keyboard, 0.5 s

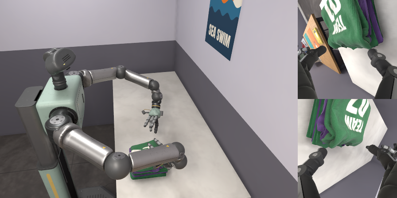R 53 938 843, -33 66 68, -49 -73 47, 79, tips 0 -49 145, 23 103 129, 0 48 146, -23 102 129. L 18 943 1086, -12 67 -73, 33 72 61, 80, tips 0 49 145, 23 -102 130, 0 -48 147, -23 -102 129. Base. Camera 1939, -1 54 84, 100 1 0

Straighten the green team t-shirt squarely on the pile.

R> a1 f12 s1 i3 e12 j7 L> a1 f11 k6 q13 j5 x1
